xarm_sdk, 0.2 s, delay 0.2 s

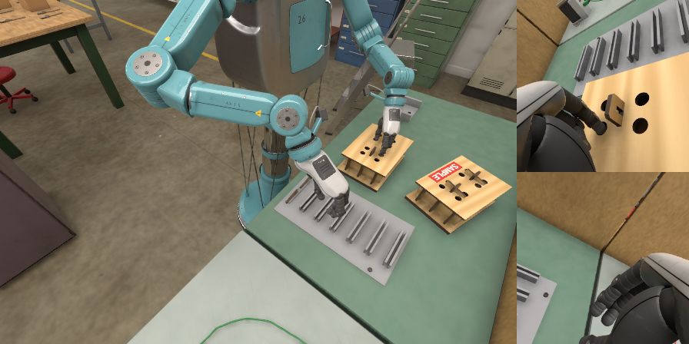R 450 -396 1116, 3 14 -99, 97 -26 0, 23, tips 15 28 124, 21 65 126, 4 66 125. L 432 32 978, -2 1 -100, -59 80 2, 43, tips 15 -7 124, 15 -86 125, 6 -44 74. Base. Camera 559 -740 1587, -45 49 -74, 75 66 -2
right.set_servo_cartesian([450.4, -396.4, 1116.4, -179.8, -8.1, 75.0])
right.set_gripper_position(199)
right.move_thumb(14.8, 28.0, 124.5)
right.move_index(20.9, 65.3, 125.7)
right.move_middle(3.8, 65.8, 125.0)
left.set_servo_cartesian([431.8, 31.7, 978.5, 178.8, -0.7, -143.6])
left.set_gripper_position(379)
left.move_thumb(15.2, -6.9, 124.3)
left.move_index(15.4, -85.7, 125.5)
left.move_middle(6.0, -43.7, 73.6)
base.move(0.0, 0.0, 0.0)

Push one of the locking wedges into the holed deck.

right.set_gripper_position(201)
right.move_thumb(14.7, 27.8, 124.5)
right.move_index(20.9, 64.7, 125.7)
right.move_middle(3.7, 65.8, 125.0)
left.set_servo_cartesian([431.8, 30.7, 980.9, 178.8, -0.7, -143.6])
left.set_gripper_position(381)
left.move_thumb(14.9, -6.8, 124.3)
left.move_index(15.5, -85.9, 125.5)
left.move_middle(6.0, -43.7, 74.0)
